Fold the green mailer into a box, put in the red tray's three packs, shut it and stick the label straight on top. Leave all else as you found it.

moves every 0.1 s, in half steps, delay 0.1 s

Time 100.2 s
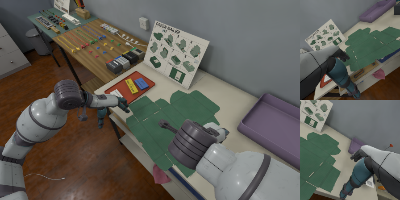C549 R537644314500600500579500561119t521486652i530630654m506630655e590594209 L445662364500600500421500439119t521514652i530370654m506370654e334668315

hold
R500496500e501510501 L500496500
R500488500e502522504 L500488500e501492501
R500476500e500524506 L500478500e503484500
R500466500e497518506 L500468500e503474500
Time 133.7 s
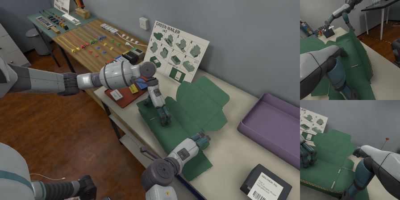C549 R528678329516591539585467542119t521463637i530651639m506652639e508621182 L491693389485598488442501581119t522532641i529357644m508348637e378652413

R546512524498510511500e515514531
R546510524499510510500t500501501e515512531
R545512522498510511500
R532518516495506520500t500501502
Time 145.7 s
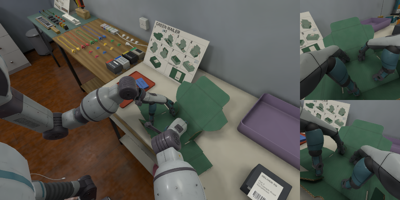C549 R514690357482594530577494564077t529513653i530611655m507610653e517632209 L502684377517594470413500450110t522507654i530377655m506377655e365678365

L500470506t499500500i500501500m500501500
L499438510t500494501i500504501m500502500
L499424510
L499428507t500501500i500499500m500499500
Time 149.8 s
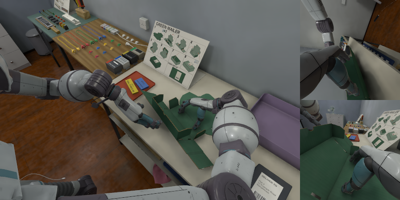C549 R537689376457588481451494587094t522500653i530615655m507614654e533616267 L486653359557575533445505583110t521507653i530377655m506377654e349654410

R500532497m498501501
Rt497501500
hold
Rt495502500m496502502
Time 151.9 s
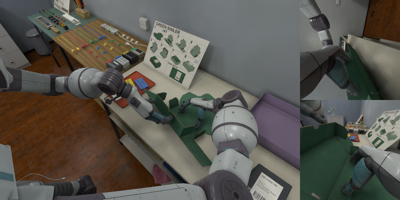C549 R537689376456588482450493586095t522500653i530615655m506615654e532617269 L500655367563569535451500587110t521507653i530377655m506377654e356651414

L546484526484500529500
Rt491505500 L548486528484500529500
L549490529483500530500
Rm494505501 L549494529483498530500
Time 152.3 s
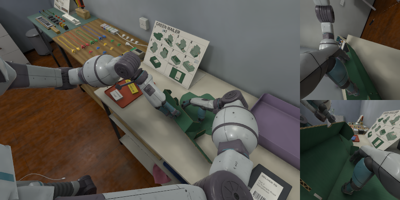C549 R537689376456588482450493587094t522500653i530615655m505615655e532617269 L508651371547585526452500588110t521507653i530377655m506377654e375646419

L551498528484498529500
L549502526484500529500
Rt491505500 L548506528484500529500
Rm494505501 L548508528484500529500
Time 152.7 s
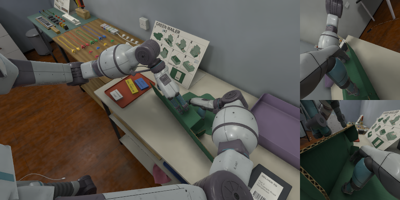C549 R537689376456588482450493587094t522500653i530615655m505615655e532617269 L517651376527595515452500588110t521507653i530377655m506377654e392641421

L546510526484500529500
R507518504t491502500i500503500m494509501 L538520524490498523500
R519492509t491501500 L522534515
R537468515500502492500t499502500i500498500m500497500e513468509 L510532507500500503500
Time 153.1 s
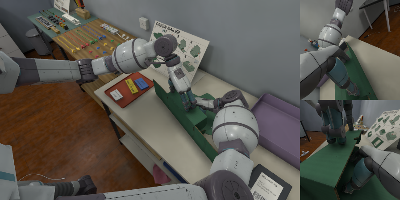C549 R538688376456588481450494587095t518502654i530617655m503619655e532617269 L524653380509599505451500587111t521507653i530377655m506376654e406636420

R556454519505502477500t505504500i500493500m504492499e521454501 L502520504m500500501
R565452509509502470500t507507500i500490500e523454483 Lm501500501
R563458490509502470500t504507499i500490499m502493499 L496518499
R561450466509502473500t502508500i500490500m501492500 Li500501500
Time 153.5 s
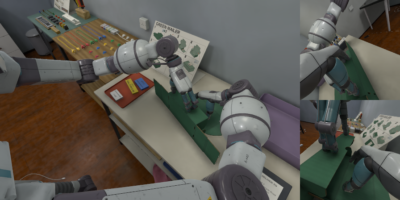C549 R551679379471594485451498587084t520507654i530609655m505614655e536609269 L525654381510599504451501587111t521507653i530376654m505376654e407636419

R557442435509502481500t501509500i500490500m500489500
R552440412507500487500t500510500i500490500m500489500e520464396 Lm502501501
R548438403508500488500t500509500i500495500m500489500e515460395 Lt501500500i500501501m502501502
R537438401508500488500t500508500i500495500m500489500 Li500501501
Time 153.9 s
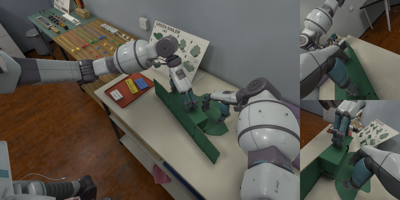C549 R563666364485599492452500587060t522518653i530597655m506601654e541601251 L525654381510599504451501587111t521508653i530377654m505377654e407636419

R521440397505500488500t500502500i500496500m500495500
R493450396505500488500t500502500m500496500 Li500501500
R466454395507500490500t500504499i500495499m500498499e479466366 Lt501499500m502501501
R448466395505500491500t501517497i500489498m500493499e470466367
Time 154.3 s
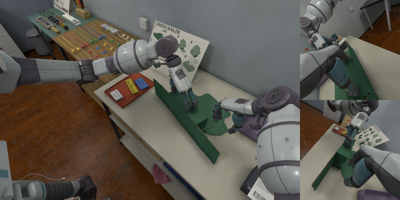C549 R565653342495600497452500588050t522523653i530592655m506593655e541594225 L525654381511599504451502587110t521508653i530377655m505377655e407636419

R438478396504500496500t500501500i500501500m500499500e462468376
R434500398501498499500i500503501e456474383 Li500499500m503500501
R434518401i500506501e453478397
R447554424e462494427 Lt501498501
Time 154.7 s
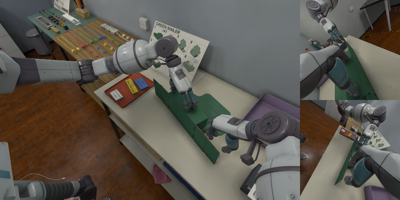C549 R552650319501600500451500587044t522527653i530591655m506591654e533586197 L525654381511599504451502587111t521508653i530377655m506377655e406636419

R476592461e481516474
R494592489 Lm502500500
R503548500
R503512503 Lm501501500
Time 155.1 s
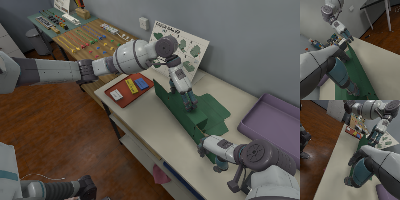C549 R546665311500600500451500587046t521525653i530592655m506592654e527588187 L525654381511599504451502587111t522507653i530376655m506376654e406637419

hold
Lm501501501
hold
hold
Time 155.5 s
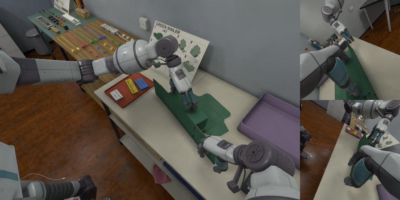C549 R546665311500600500451500587046t521525653i530592655m506592654e527588188 L525654381510599504451501587111t522507653i530376655m506376654e407636419

R501504501 Li500501499
R501504501 Lt500498500
hold
Lm501501502
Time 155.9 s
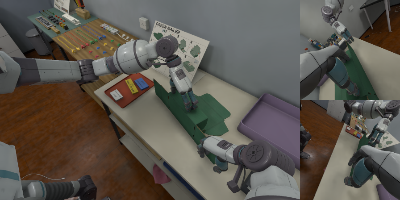C549 R546666311500600500451500587046t521525653i530592655m506592654e527588188 L525654381510599504451501587110t522508653i530377654m506376654e407636419

hold
R506504503t500499500i500501500m500501500 Li500499501
R526508513t500497500i500503500m500503500 L499522499
R548512525 L499524499
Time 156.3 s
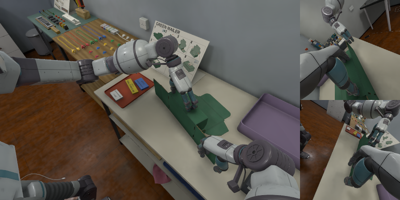C549 R547666311500600500451500587047t521524653i530592655m506592654e528589188 L525654381511599504451502587111t521508653i530376654m506376655e407636419

R558512534
R555508540 Lm502501501
R547506549500502500500e523512554
R538506556 Lt502497501
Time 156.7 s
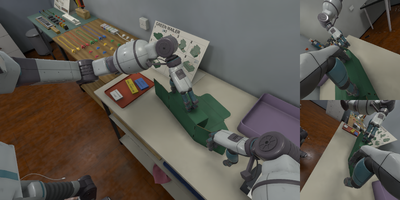C549 R559668319499600500451500587052t521522653i530595655m506594654e531593197 L525654381511599504451502587111t520508653i530376655m505377655e406636419

R529504562 L497524500
R520506564 Lt503497502
R515506566 Lm503501500
R514508567 Lt504497501i500501499
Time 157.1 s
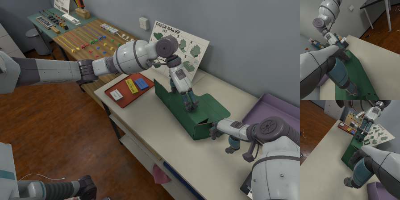C549 R564669332499600500451499587052t521522653i530595655m506594654e536596210 L525654381511599504451502587110t520507653i530376655m505377655e407636419

R517508567e515508563 Lt503499501i501500500
R520508564e515506563 Lt502496501i500503501m501502501
R518514563e511510565 Lt501491502i500506502m500503501
R508524562497500503500 L497524500t501492501i500505501
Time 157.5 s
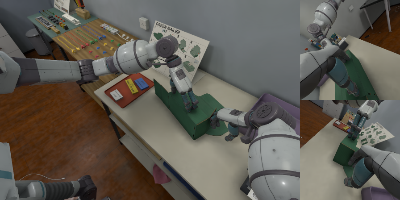C549 R568670346499600500452499588051t521522653i530594655m506593654e539599224 L525654381510599504451501587110t521507654i530376655m506377654e407636419

R494528557491500516500
R479534552483500528500
R466534545480498531500 Lt501494502m501502501
R459530538481498526500i500502500 Lt501495501i500503500m501501500
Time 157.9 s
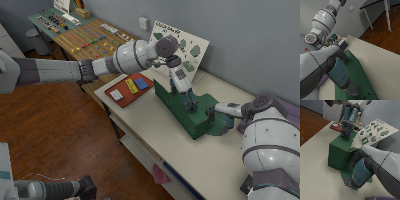C549 R565675357484598493452499588051t521522653i530593655m506594654e540603241 L525654381510599504451501587110t520507653i529377655m505377654e407636419

R464524524485500522500i500503500 Lt501497501
R474518511491500516500 Lt501496501
R478516507491500513500i501504500e498504526
R479516505491500513500 Lt501497500i501503501m501501501
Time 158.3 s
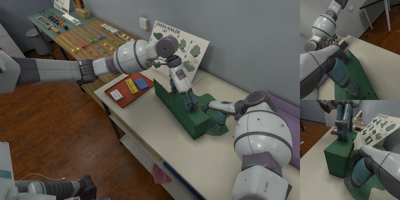C549 R557679361469594484452499588052t521522653i529594654m506594654e538607254 L525655381510599504451501587110t520507654i529376654m505377654e407636419

R482518499491504516500 Lt501498500i501502501
R483522492491510519500
R484520488492514520500i501501501 Lt502499501m501501501
R484518488492516517500
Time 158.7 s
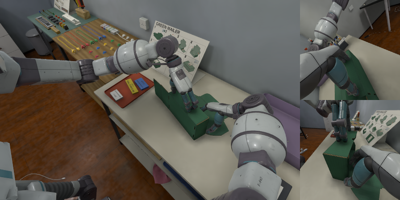C549 R553682361457588480457499590053t521522653i529596654m506594654e537609258 L525654381510599504451501587110t520507653i529376654m505377654e407636419

R485514486496518510500i501499501 Li501501500
R484512485500522506500 Lt501498500i500502501
R484510485502524504500i501498500 Lt501495501i500504501m501502501
R485508486500522503500t500502500i500499500m500498500e499502442 Lt501493501i500505501
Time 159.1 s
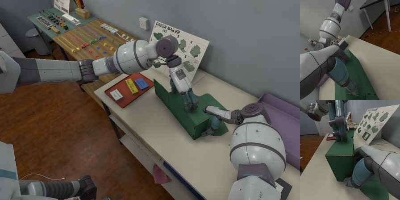C549 R549684359448584486471499596053t521522653i530596655m506594654e536612251 L525654381510599504451501587110t520507654i529376655m505377654e407636419

R490506491t500505500m500495500 Lt502493501
R494504495t500501500 Lt502494501i501504501
R496504499499496501500t500499500m500495500 Lt502496501i501503501
R496506499499492501500m500495500 Lt502497501i501502501m501501501
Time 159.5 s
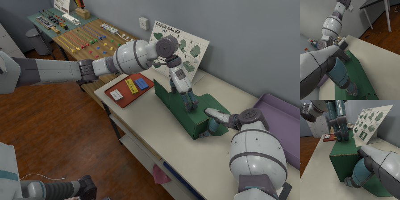C549 R547685358447584489478499598050t521523653i530596655m506590654e536612243 L525654381510599504451501587109t520507653i529377655m505377654e407636419

R497504497500486500500m500495500 Lt502498501
R497504494500482500500m500495500 Li501501500
R496504496500480500500m500495500 L500524503
R496504496497480500500i500499499m500495500 L502526504t501497500i501502500
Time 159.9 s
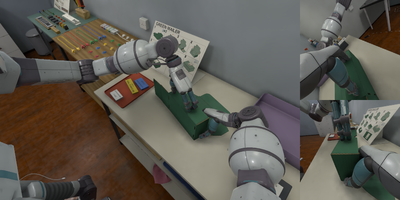C549 R546685357448584484468498595048t521522653i530597655m506584654e536613247 L525654381510599504451501587109t520506654i529377655m505377654e407636419

R497504497497480500500m500495500 L503526503t501496501i500503501
R497504497497480500500t501506499i500495499m500499499 L503526503
R498502496499480499500t502520497i500487499m500495498 L504526504t502497501i501502501
R501502496499482499500t503531492i500480496m501492496
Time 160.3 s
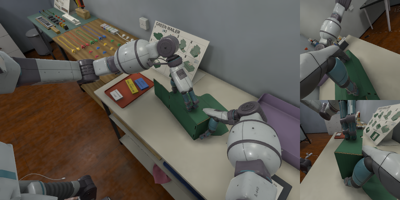C549 R545685356452584476454500589042t521525653i530594654m506581654e536613253 L526655382510599504451501587109t519506654i529377655m505377654e408636419

R503502497497486500500t503531491i500479495m501491496 L501526501t502495501i501505501m501503500
R501500499500490500500t502529490i500482495m500490497 Lt501493501
R500498503501492499500t502526492i500489498m500492499
R500496506t503525492i500493499m500493500 Lt501493501
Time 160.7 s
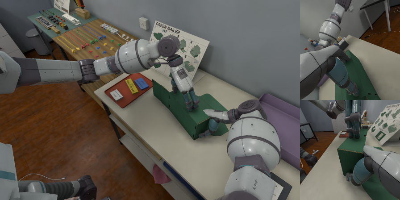C549 R546686353454584470446500584010t522541650i530573650m506570650e536612257 L527655381510599504452501588109t520507653i529378655m506379654e408636419

R500496508t503525491i500495499m500493499 L500526503t501495501i500503500m500499500
R502498507503502500500t503526490i500495499m500491498e503492497 Lt501496501i500502500
R502498507503506500500t503527490i500494499m500490497 Lt501497500i500502500
R500498506503508500500m501489497 Lt501498501i500502501
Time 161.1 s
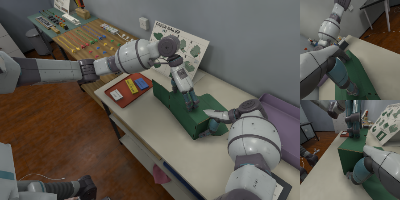C549 R547685353454584470446501584004t522544651i530569650m506567652e536611258 L527655382509599504452501588109t521507653i529377654m506378654e408636419

R502498504503508500500t503528489i499493498m501488495
R502500504503508500500m501487495 Lt501499500i500501500m500499500
Rt503529488m501487494 Li501501500
Ri500494498 Lt501499500i501502500
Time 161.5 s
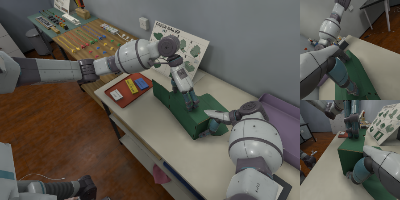C549 R547685353453584472450500587003t522544651i529568651m505567653e536611255 L527655382509599504452501588109t520506653i529376654m506378654e408636419

Rm501486493
Li501502501
hold
Lt501499500
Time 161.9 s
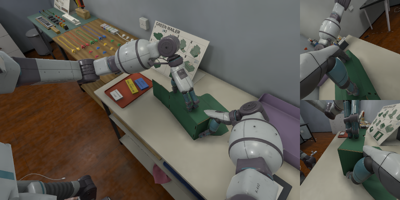C549 R547685353452584472450500587003t521544651i529568651m504567653e536611255 L527655382510599504452501587109t520507653i529376654m506378654e408636419

R502500504501502499500 L499520501t501500500i501501500
Ri500495498m503485492 L497492500i501500500m500499500
L492464500t501498500i501502500m500502500
L469460507510496501500t501495500i500505500m500506500
R499500499501502496500t502527488i500494498 L441478511516492504500t500492500i500508500m500510500
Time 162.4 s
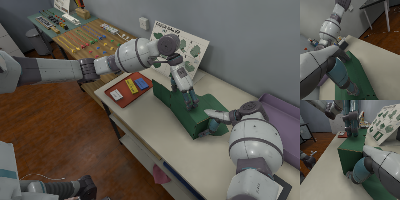C549 R547685353453584473450500587003t522545651i529569651m507567653e537611255 L526651382509600505452500587108t521506653i530377655m506377654e409635420

R488496495508500483500 L427494512519492506500t500490500i500510500m500511500
R481488494517500467500 L431494513517494505500t500489500i500510500m500511500
R478486491522500461500t501527489m499484491 L455496502512496505500t500489500i500511500m500511500
R475490488524500459500e502478409 L480502490t500489500i500511500m500511500
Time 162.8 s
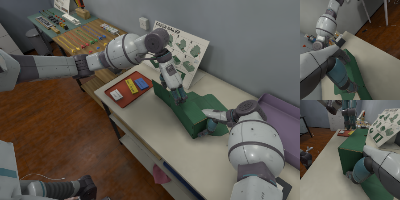C549 R546684353464591479450501587003t523545651i529569652m508567653e537610246 L512648385505598518447488584086t521495653i530388655m506390654e399632426

R475492488524498459500e499478415 L494504486502500504500t500490500i500511500m500511500
R475494488524498462500e494482421 L494504486t500491500i500510500m500505500
R473496488524498462500t499524490i500494498 L492502485500500503500t500498500i500505500m500505500
R473496488522500461500t498518493i500498499m501487493 L491502486502500504500t500498500i500504500m500503500
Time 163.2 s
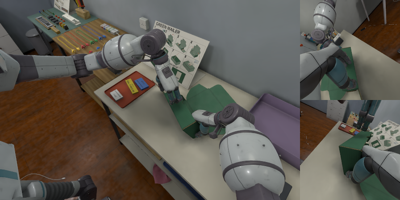C549 R542682351493600495449501586002t524545651i529571652m506565652e537605228 L509648383503598520447484583060t521483653i530402655m506403654e398632426

R473500488522500461500t499521492i500495499m501486492 L491502486t500497500
R475504488524498462500t499524490i500492497m502485491 L492502488500500503500t500501500i500501500m500499500
R475506488525498461500t498521492i500493498m503487492 L492502488502498504500t501489499i500508499m500504500
R474508487525498461500t497517493i501494498m504489493 L492502485t500499500i500501500m500501500
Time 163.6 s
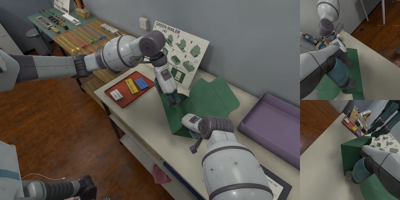C549 R537682350523597512449502586002t524546651i529573653m503563651e534604214 L506648380501598521447483583055t522480653i530405655m506405654e399632425

R474508487524498462500t498520492i501492497m504488492 L492502485501500501500t500494500i500503500m500502500
R475512488525496464500t498524491i500490497m504486492 L491502486501500501500t499503500i500496500m500499500
R481512491523492469500t498525490i500489496m502485491 L491502486502500504500i500497500
R487512491519488477500t498527489i500488496m503482490 L496504483502500504500
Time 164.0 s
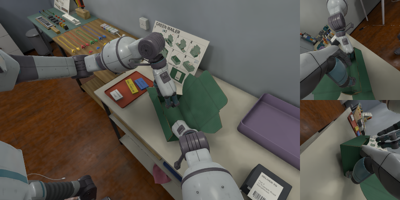C549 R533683348549582529447501585002t524546651i530572653m504565652e527609202 L505648377499597522447481582048t522476653i530408654m506407654e399633425

R491512492518486481500i500487496 L528514466502500507500
R491514492516486482500t496527489i499488496m499482490 L559528445502498513500
R491514492518486484500 L574536432503498514500
R493514490515486484500 L569542431503498511500
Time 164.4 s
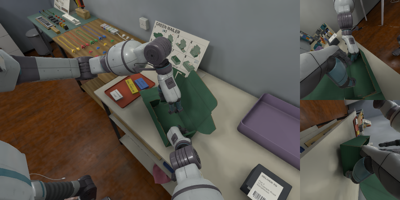C549 R531685347557569544439499579002t524545652i530572653m506564652e522613195 L510651370493597524448476582052t521478653i530406654m506406654e409633421

R494512495499490483500i500489496m502482489 L557550433
R496508502487496485500 L543552439
R496504504488500492500 L524536462
L508514488
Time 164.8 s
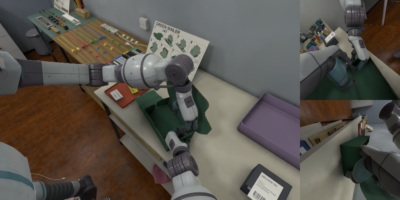C549 R530687346562561550434506575002t524546652i529572653m505564652e520615194 L523661355487596525448472581052t521478653i530406654m506406654e423636409

Rt496527488m502481488
hold
hold
hold
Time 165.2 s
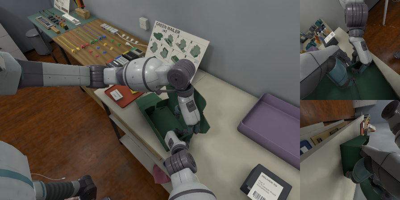C549 R529687346562562548434508575002t524545652i529571653m506564652e521615195 L524663353488596525448472581052t521478653i530406654m506406654e424636408

L499500499
R499500499 L497500497
hold
hold
